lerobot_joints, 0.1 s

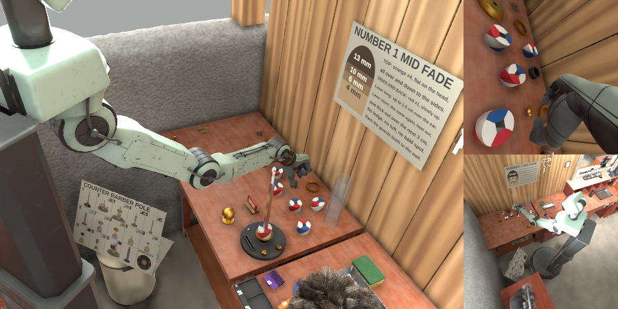R joints 21 39 43 -5 -40 -29, 782 -288 793, 1 -40 -92, 100 4 -1, 18, tips 22 30 129, 23 82 130, 8 52 89, -13 49 80. Torso joints 672. Base. Camera -323 -575 1836, 68 37 -64, 51 -86 5
{"j1.pos": 20.8, "j2.pos": 39.1, "j3.pos": 43.2, "j4.pos": -4.9, "j5.pos": -40.0, "j6.pos": -28.6, "grip.pos": 15, "thumb_x.pos": 22.1, "thumb_y.pos": 30.2, "thumb_z.pos": 128.8, "index_x.pos": 22.9, "index_y.pos": 82.1, "index_z.pos": 130.2, "middle_x.pos": 8.3, "middle_y.pos": 52.1, "middle_z.pos": 89.0, "ring_x.pos": -13.3, "ring_y.pos": 48.8, "ring_z.pos": 79.7, "t1.pos": 671.7, "forward.pos": 0.0, "left.pos": 0.0, "turn_left.pos": 0.0}

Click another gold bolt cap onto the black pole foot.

{"j1.pos": 20.8, "j2.pos": 39.3, "j3.pos": 42.4, "j4.pos": -5.0, "j5.pos": -39.3, "j6.pos": -28.8, "grip.pos": 15, "thumb_x.pos": 22.3, "thumb_y.pos": 29.9, "thumb_z.pos": 128.8, "index_x.pos": 22.4, "index_y.pos": 81.7, "index_z.pos": 130.1, "middle_x.pos": 8.3, "middle_y.pos": 52.5, "middle_z.pos": 88.4, "ring_x.pos": -13.3, "ring_y.pos": 48.6, "ring_z.pos": 79.1, "t1.pos": 671.7, "forward.pos": 0.1, "left.pos": 0.0, "turn_left.pos": 0.0}
